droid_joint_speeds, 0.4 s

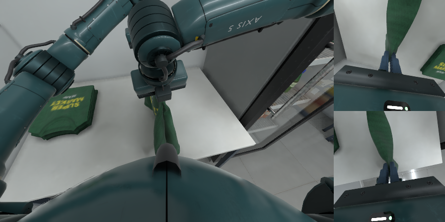R joints 119 12 -98 117 -90 82 90, 375 15 1142, 42 0 -91, 23 -97 11, 6. L joints 85 12 -58 65 70 -107 60, 578 67 1143, 10 -9 -99, -23 97 -11, 6. Torso joints 471. Base. Head 0 50. Camera 107 0 1395, 64 0 -77, 0 -100 0

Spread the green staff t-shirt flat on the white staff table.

[0.06, -0.46, 0.15, -0.44, 0.15, 0.00, 0.06, 0.95, 0.31, 0.52, -0.47, 0.29, 0.53, 0.07, -0.03, 0.94, 0.003, 0.000, 0.000, 0.000, 0.00, 0.00]
